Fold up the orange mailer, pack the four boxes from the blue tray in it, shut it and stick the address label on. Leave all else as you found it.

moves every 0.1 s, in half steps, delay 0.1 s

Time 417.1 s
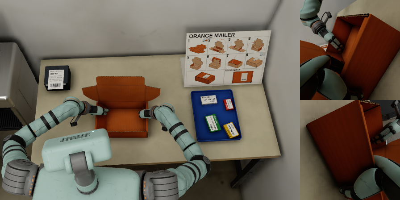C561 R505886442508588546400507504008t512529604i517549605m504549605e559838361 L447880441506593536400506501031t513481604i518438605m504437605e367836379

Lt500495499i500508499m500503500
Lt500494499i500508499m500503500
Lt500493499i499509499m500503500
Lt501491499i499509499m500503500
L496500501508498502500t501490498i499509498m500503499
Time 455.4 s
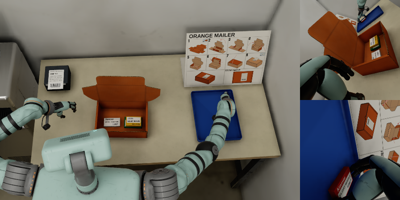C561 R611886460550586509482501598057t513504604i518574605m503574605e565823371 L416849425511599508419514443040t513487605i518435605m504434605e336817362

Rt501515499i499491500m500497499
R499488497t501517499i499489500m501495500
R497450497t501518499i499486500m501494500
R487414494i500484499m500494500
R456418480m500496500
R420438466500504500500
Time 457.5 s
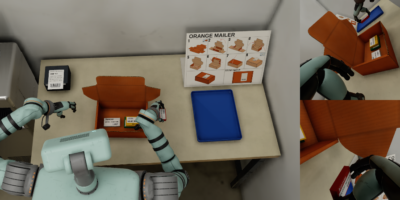C561 R519858430551586502496500600053t513506605i519573605m503571605e535853352 L416849425511599508419514443040t513487605i518435605m504434605e336817362

R380496502500502500500e415494536
R380498500499502502500e406492527
R379498499499502502500e413482529
R377498499e430470541
R382504500t503518499i498485499e446462550
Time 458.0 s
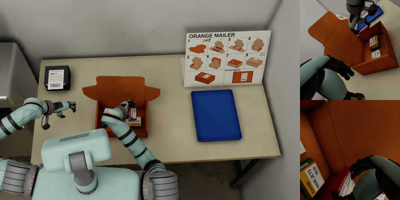C561 R484859431552586500498500600053t513506605i519573605m503571605e511851362 L416849425511599508419514443040t513487605i518435605m504434605e336817362

R407534502501502503500e472464548
R436566503e496468545
R470590503e518472541
R495596503e524482529
R506570500e515492513
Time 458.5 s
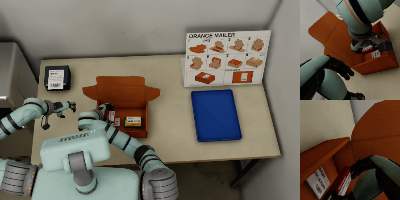C561 R461872432553585501500499600053t514506605i518573605m503570605e504842374 L415849425512599508419514443040t513487605i518435605m504434605e336818362

R504538499e507498504
R504518499t500518498e503500503
Re503500503
R503498497
hold
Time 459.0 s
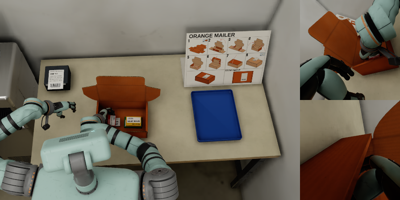C561 R462883432552586501500500600053t514506605i518573605m503570605e506841375 L416849425512599508419514443040t513487605i518435605m504434605e336818362

Rt500514499i500489500m500498500
Rt500505500i500496500m500499500
R503496499t500499500i500501500m500501500
R503494499t500499500
R501486498t500498500i500501500m500502500
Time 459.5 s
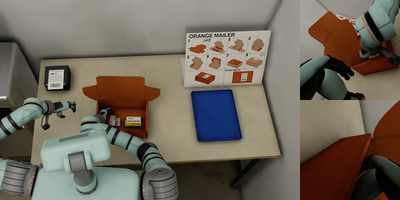C561 R462883432551586500499500600055t513505605i518575605m503571605e507841375 L416849425512599508419514443040t513487605i518435605m504434605e336818362

R501450496t500498500i500502500m500503500
R502412494t500496500i500504500m500504500e492498499
R502396492t500497500i500502500m500505500e491490510
R504400495e490482518
R503436497e491486514
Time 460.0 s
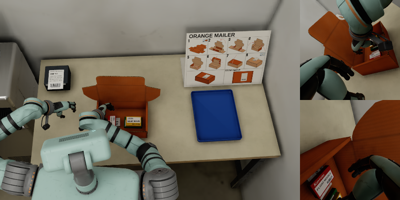C561 R462867431551586500499500600063t513501605i518578605m503575605e506841375 L416849425512599508419514443040t513487605i518435605m504434605e336817362

Re494494506
Rt499500500m501500500
hold
hold
hold
R503496497
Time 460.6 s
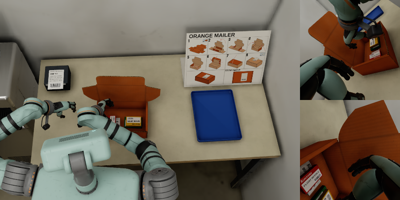C561 R462859431551586500499500600064t513501605i518578605m504577605e505840377 L416849425512599508419514443040t513487605i518435605m504434605e336818362

hold
R503496497
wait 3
Re515478526
R501498498e530456551
R503498499e533440561
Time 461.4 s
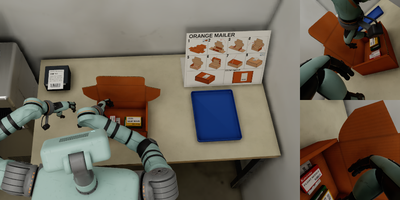C561 R462859431551586501499500600064t512501605i518578605m504577605e506838379 L416849425512599508419514443040t513487605i518435605m504434605e336817362

Re530426564
Re524408569
R501496496e513392565
Re501382557
Re487376546
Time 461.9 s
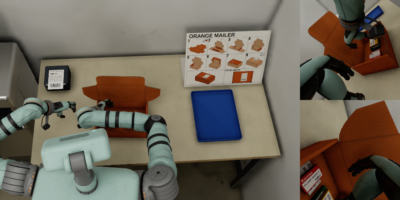C561 R462859431552585501499499600064t512501605i518578605m504577605e513817396 L416849425512599508419514443040t513487605i518435605m504434605e336818362

Re473378533
Re460380519
Re448386506
Re437396495
R503496499e430402482
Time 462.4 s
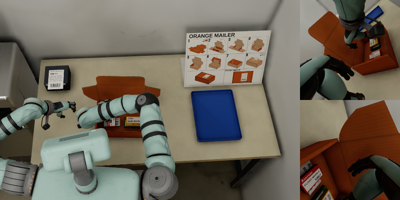C561 R462859431552586501499499600064t512501605i518578605m504577605e504784403 L416849425512599508419514443040t513487605i518435605m504434605e336817362

Ri500499500e424410469 Lt500499500i500501500m500501500
R523482505496484505500t500505500i500494500m500494500e479420481 L508486509502510501500
R556464514493456510500t500511500i500488500m500488500e577434508 L516470524504526501500
R578454519489440515500t500511500i500489500m500489500e647442513 L524460537506534502500
R584454518488436517500t500509500i500495500m500495500e668458501 L529458541506536502500
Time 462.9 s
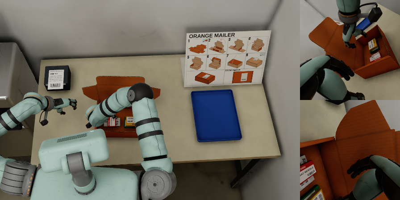C561 R469855433546588509477502597049t513508605i518569605m504569605e499760400 L417845428512599509412515454038t513486605i518436605m504435605e338816366

R584454518489434515500t500503500i500497500m500497500e672468481 L526458538508536502500
R580452519491434516500t500499500i500499500m500499500e663472462 L520458536508536501500
R579454517491434516500t500503500i500496500m500497500 L518458535506538500500
R582454518491434516500t500502500i500499500m500499500 L518458537506538502500
R583456522491434516500t500506499i500496499m500498499 L520460538508536502500
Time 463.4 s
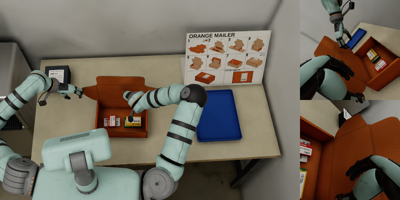C561 R491843439523595521424504565038t513513605i518564605m504564605e543749393 L423835440514598510402515489038t513486605i518436605m504435605e346812381

R579452529492434518500t500500499i500501500m500501500e500444466 L521462538508536501500
R579448529492436518500t500499500e505480483 L519470533506536500500
R583454522489434513500e527518494 L517482524505536497500
R583460522489434513500 L517492518502536494500
R577466522489434513500 L517500514502536494500
